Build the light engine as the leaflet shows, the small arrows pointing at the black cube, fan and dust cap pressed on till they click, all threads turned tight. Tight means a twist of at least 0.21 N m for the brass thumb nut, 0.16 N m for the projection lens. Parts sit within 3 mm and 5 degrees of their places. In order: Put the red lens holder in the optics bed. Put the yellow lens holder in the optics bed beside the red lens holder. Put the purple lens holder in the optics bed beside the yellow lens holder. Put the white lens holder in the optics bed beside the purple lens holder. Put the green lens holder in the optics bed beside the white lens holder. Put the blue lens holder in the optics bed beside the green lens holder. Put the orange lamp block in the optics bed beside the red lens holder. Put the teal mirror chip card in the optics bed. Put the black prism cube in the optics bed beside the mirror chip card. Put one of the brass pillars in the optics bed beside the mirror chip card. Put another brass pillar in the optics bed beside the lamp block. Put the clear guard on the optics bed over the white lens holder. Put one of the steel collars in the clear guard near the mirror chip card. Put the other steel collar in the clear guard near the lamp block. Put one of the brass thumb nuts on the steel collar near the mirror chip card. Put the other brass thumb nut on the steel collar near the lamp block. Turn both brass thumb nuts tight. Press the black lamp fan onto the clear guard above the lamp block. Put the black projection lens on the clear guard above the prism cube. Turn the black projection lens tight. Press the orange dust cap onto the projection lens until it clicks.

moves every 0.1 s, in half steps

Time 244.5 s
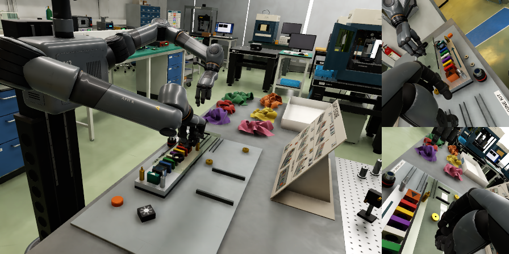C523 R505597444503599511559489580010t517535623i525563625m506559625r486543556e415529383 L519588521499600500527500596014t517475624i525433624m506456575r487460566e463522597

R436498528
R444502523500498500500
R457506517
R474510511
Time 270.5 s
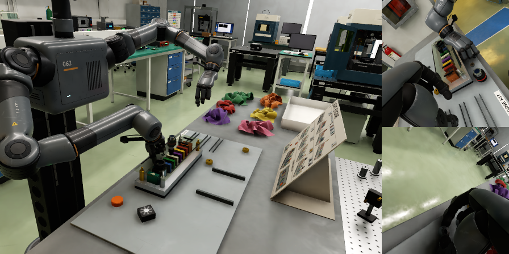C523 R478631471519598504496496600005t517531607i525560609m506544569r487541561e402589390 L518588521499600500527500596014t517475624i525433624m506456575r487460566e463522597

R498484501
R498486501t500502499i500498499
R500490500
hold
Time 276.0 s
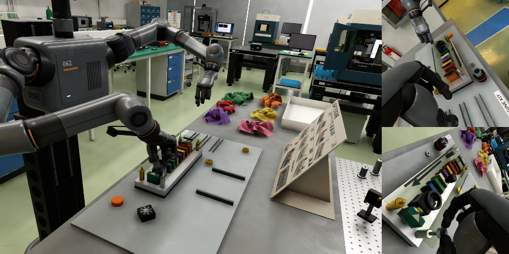C523 R491608419529594479539508592003t517531608i525558609m506544565r487542558e388574376 L518588521499600500527500596014t517475624i525433624m506456575r487460566e463522597

R500500500
hold
hold
R500502500
R500504500
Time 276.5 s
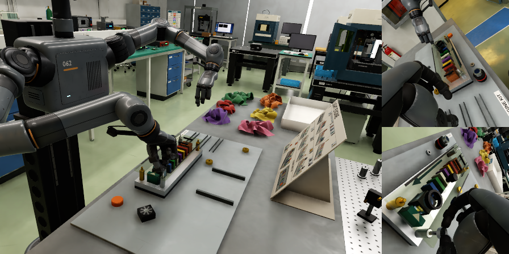C523 R491608419529593479539509592003t517531608i525558609m506544565r487542558e388574376 L518588521499600500527500596014t517475624i525433624m506456575r487460566e463522597

R500508500498500501500
R500508500
R500506500
R498506501
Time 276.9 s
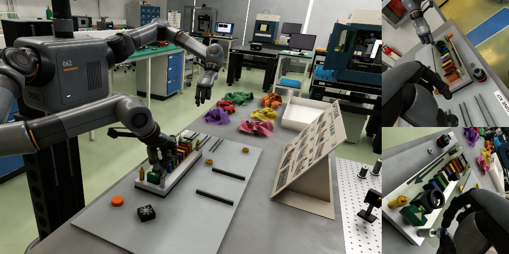C523 R491609419528593478539510592003t517531608i525558609m506544565r487542558e388575376 L518588521499600500527500596014t517475624i525433624m506456575r487460566e463522597

hold
hold
hold
R500504500
R500508500
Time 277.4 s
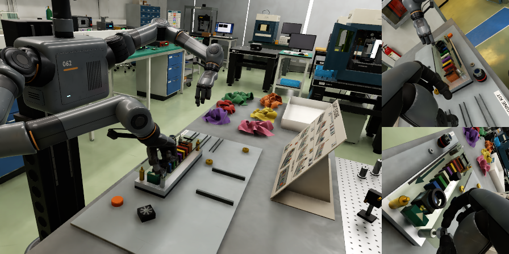C523 R491611419528593478539510592003t517531608i525558609m506544565r487542558e388575377 L518588521499600500527500596014t517475624i525433624m506456575r487460566e463522597

R500512500
R500510500t501504499i500497499
Rt500501500i500499500
Rt500499500i500501500
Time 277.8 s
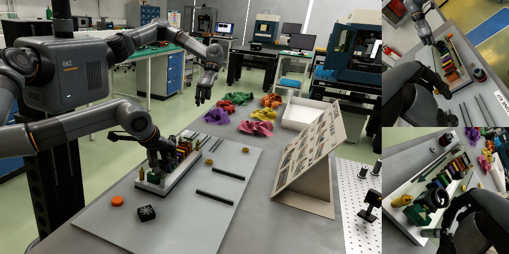C523 R491612419528593478539510592003t517531608i525558609m506544565r487542558e387576377 L518588521499600500527500596014t517475624i525433624m506456575r487460566e463522597

Rt500498500i500502500
Rt500497500i500503500
Rt500495500i500506500m500500502r500499502
Rt500493500i501508500m500500506r500499505
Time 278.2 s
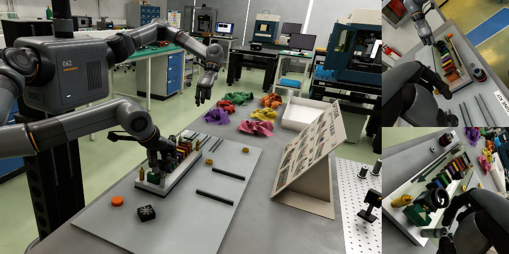C523 R491612419528593478539510592008t517529608i525562609m506544565r487542558e387576377 L518588521499600500527500596014t517475624i525433624m506456575r487460566e463522597

Rt500495500m500500506r500499505
Rt500498500m500500506r500499505
Rm500500504r500499504
Rm500500503
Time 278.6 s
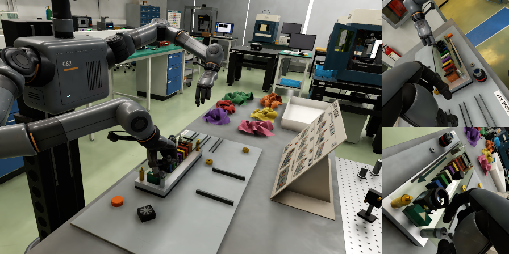C523 R491612419528593478539510592015t517524608i526568609m506544573r487540565e387576377 L518588521499600500527500596014t517475624i525433624m506456575r487460566e463522597

Rm500500502
hold
Ri500501500
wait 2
R499490503
R498478510499500498500
R497470530500498496500i500499500
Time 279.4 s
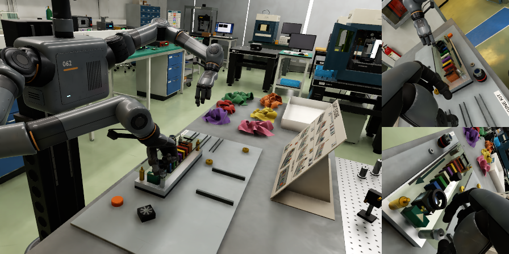C523 R491610420529593478539510592015t517524608i526569609m506544575r487540566e388575377 L518588521499600500527500596014t517475624i525433624m506456575r487460566e463522597

R494468552504494494500
R494472577504492491500
R491480594504492489500t500501500
R490490601505490487500
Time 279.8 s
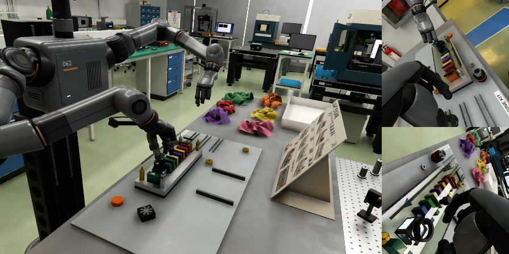C523 R490604435536592481535505594015t517524608i526568609m506544575r487540566e391577378 L518588521499600500527500596014t517475624i525433624m506456575r487460566e463522597

R489498604506490486500
R491508603507490487500
R490514601507490487500
R490520601507492487500
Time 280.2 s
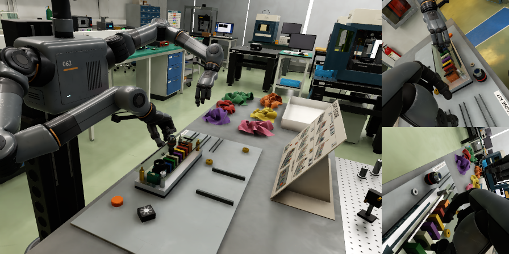C523 R488605458545588489528498596014t517525608i526568609m506544575r487540566e395585384 L518588521499600500527500596014t517475624i525433624m506456575r487460566e463522597

R490522601506492486500
R490524592505492488500
R491530576506492490500
R494540550505494493500
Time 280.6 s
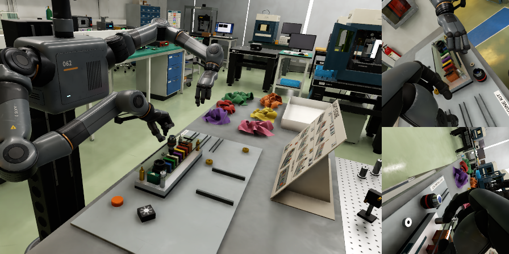C523 R486610478553585495522492597014t517525608i526568609m506544575r487540566e399594393 L518588521499600500527500596014t517475624i525433624m506456575r487460566e463522597

R497548526
R498552510501498497500
R499552503e479522512
R500544500
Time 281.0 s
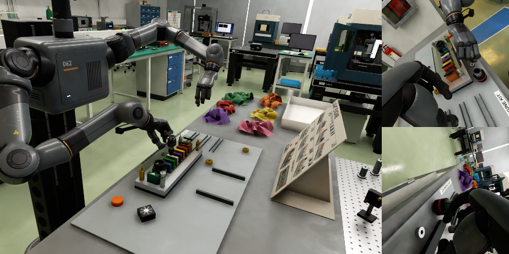C523 R486621481555584497521490597014t517525608i526568609m506544575r487540566e396599396 L518588521499600500527500596014t517475624i525433624m506456575r487460566e463522597

R500534500
R499518498
hold
hold
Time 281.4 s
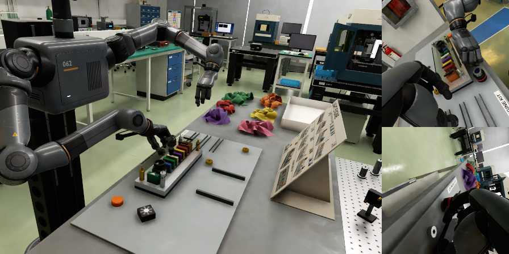C523 R486626481555584497521490597014t517525608i526568609m506544575r487540566e394600397 L518588521499600500527500596014t517475624i525433624m506456575r487460566e463522597

hold
R500506500
R501514502
R501520502
R500520500t500502500i500498500
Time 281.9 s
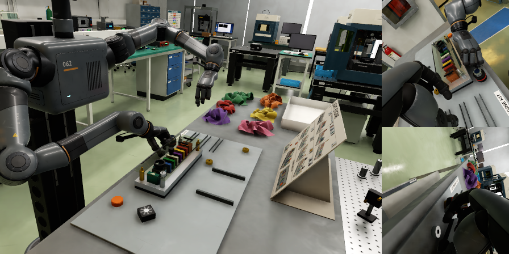C523 R486628481555584497521490597014t517525608i526568609m506544575r487540566e393601397 L518588521499600500527500596014t517475624i525433624m506456575r487460566e463522597

R500516500t501502499i500498499
R500512500t500501500i500498500
Rt500501499i500498499
Rt500501500i500500501
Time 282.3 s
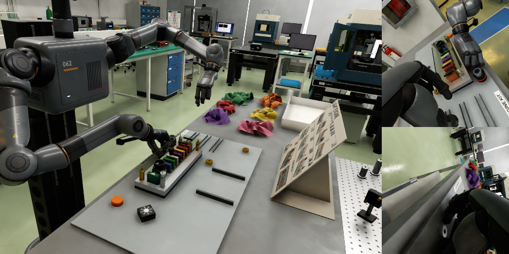C523 R486631482555583497521490597011t517527607i526565608m506544575r487540566e393602398 L518588521499600500527500596014t517475624i525433624m506456575r487460566e463522597

Ri500498500
Rt501503499i500497499m500500497r500500497
R499502498i500496499
Rt500503499m500500497r500500497
Ri500498500m500500497r500500497
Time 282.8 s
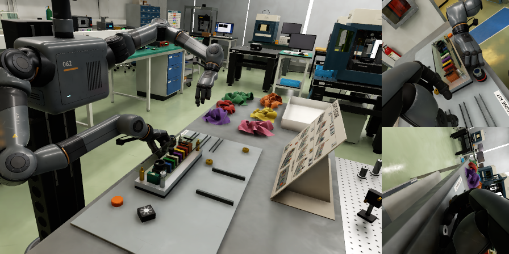C523 R486631481555584497521490597007t518530606i525562608m506544572r487540564e392602398 L518588521499600500527500596014t517475624i525433624m506456575r487460566e463522597

Rm500500497r500500497
Rm500500497
Rr500501499
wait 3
Ri500498500
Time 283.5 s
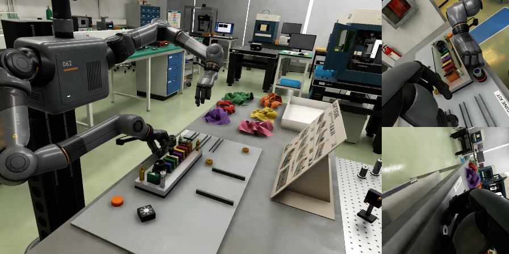C523 R486631481555584497521490597006t517531606i525562608m506544568r487541560e392602398 L518588521499600500527500596014t517475624i525433624m506456575r487460566e463522597

Rm500500501r500500501
hold
Rt500502500
Ri500498500m500500499r500500499
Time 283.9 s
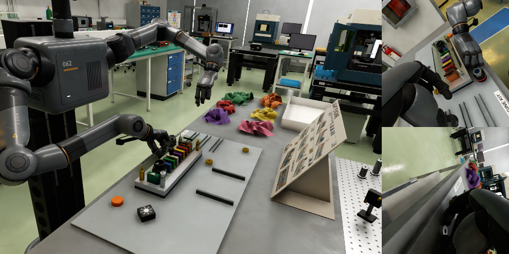C523 R486631481555584497521490597005t517531606i525561608m506544569r487541561e392602398 L518588521499600500527500596014t517475624i525433624m506456575r487460566e463522597

hold
Rt501503500i500497500m500500498r500501498
Ri500497499m500500498
Rr500501498
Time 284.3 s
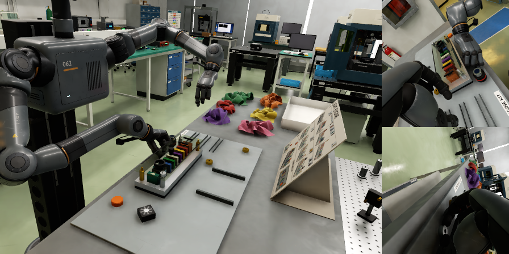C523 R486631481555584497521490597004t517532607i525560608m506544567r487542559e392602398 L518588521499600500527500596014t517475624i525433624m506456575r487460566e463522597

R497502499t501503499i500497499m500501498
R494502496
R489502496
R487502495
